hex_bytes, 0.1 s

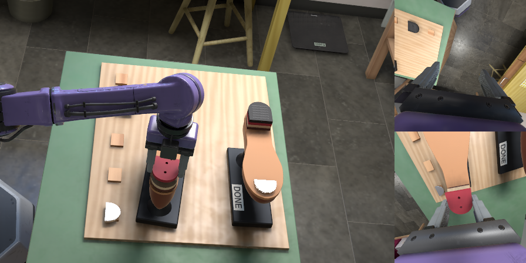R 88 1053 848, 0 100 0, 99 0 -10, 53. L -9 896 1479, 0 100 0, -16 0 99, 94. Base. Camera 1250, 11 74 67, 99 -14 0

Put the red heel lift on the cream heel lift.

7FA8028198008008008F7800800800800800800000800800800
